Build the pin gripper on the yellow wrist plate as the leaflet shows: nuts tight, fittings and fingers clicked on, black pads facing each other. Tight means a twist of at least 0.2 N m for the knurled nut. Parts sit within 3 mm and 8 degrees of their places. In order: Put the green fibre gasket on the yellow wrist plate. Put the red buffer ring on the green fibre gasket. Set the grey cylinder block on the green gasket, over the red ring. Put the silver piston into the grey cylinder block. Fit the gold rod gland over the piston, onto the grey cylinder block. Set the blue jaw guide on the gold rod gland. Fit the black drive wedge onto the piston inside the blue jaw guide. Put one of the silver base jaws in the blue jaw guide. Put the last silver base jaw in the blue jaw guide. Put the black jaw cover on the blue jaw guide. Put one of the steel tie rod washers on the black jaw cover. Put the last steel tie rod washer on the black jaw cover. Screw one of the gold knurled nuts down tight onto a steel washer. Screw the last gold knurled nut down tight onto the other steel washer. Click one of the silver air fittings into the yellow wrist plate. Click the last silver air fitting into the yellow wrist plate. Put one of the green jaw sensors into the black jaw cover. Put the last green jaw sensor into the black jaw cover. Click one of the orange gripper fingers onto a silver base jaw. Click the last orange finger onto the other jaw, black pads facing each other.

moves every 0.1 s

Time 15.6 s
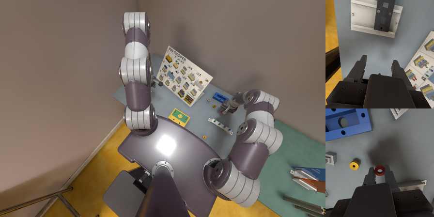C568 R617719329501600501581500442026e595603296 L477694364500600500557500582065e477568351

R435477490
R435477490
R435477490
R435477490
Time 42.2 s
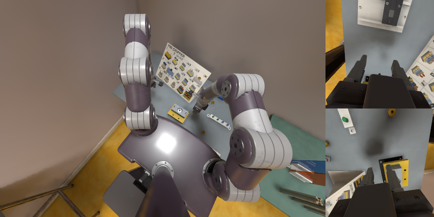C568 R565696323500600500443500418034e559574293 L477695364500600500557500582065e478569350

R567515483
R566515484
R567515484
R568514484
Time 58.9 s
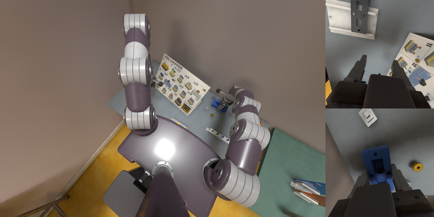C568 R619721342501600500444501417056e593616296 L477695363500600500557500582065e477569349

R502443475
R502439472
R502442473
R502453478
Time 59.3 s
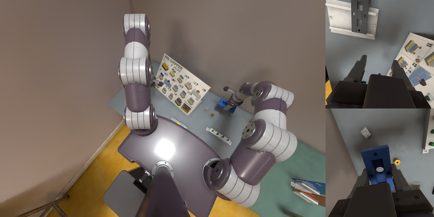C568 R620697332501600501444501417056e594587291 L477695364500600500557500582065e478569350

R502467484
R501482491
hold
R500497499
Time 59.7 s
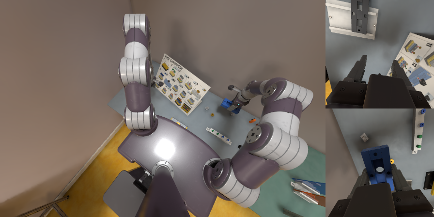C568 R620688328500600500444500417056e594579288 L477695364500600500557500582065e478569350

R500497499
hold
hold
R500497498
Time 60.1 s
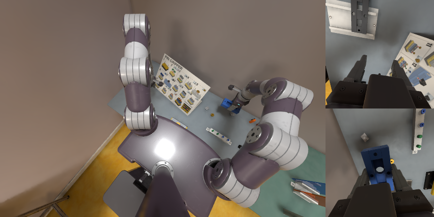C568 R620688328500600500444500417056e593579288 L477695364500600500557500582065e478569350

hold
hold
hold
B498504500
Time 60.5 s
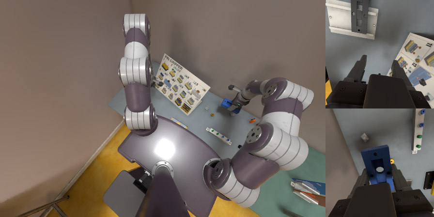C568 R620688328500600500444500417056e593579288 L477695364500600500557500582065e477569350

B490514501
B481525501
R493495498 B475533502
B474536502
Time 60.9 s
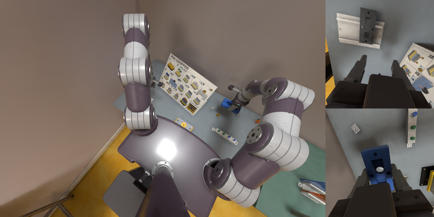C568 R619688327500600500444500417056e594578288 L476694363500600500557500582065e478568350

B477532502
B485521501
hold
hold
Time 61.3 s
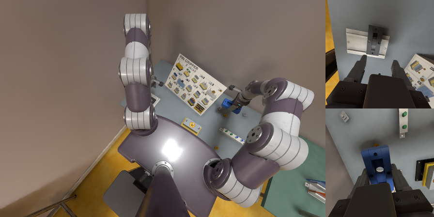C568 R623687327501600500444500417056e597579288 L479695363500600500557500582065e481568349

hold
hold
hold
hold
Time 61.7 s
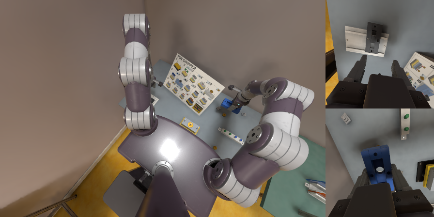C568 R620688328500600500444500417056e593578288 L477695363500600500557500582065e477569350

hold
hold
hold
hold
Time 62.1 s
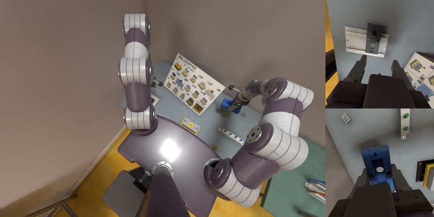C568 R620688328500600500444500417056e593579288 L477695364500600500557500582065e477569350

R484497491
R467496483
R454498476
R445501472
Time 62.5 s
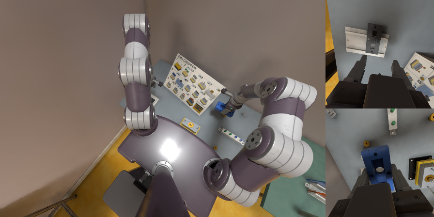C568 R605688320501600501444501417056e587572286 L477695364500600500557500582065e478569350

R442502470499501501500
R442502469
R442503469
R441503469
